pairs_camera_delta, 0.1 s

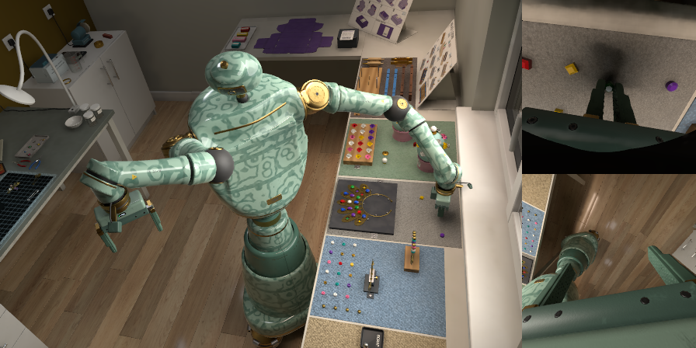R -313 156 1106, 16 71 68, -89 41 -21, 110. L 690 145 1697, 16 71 68, -38 68 -63, 14. Base. Camera 1397, -16 -71 -68

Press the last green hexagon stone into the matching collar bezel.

R: position x=-1 y=+0 z=+0 | L: position x=-19 y=-7 z=-5 rotation rx=+1.1 ry=+4.6 rz=+4.4 grip=-14
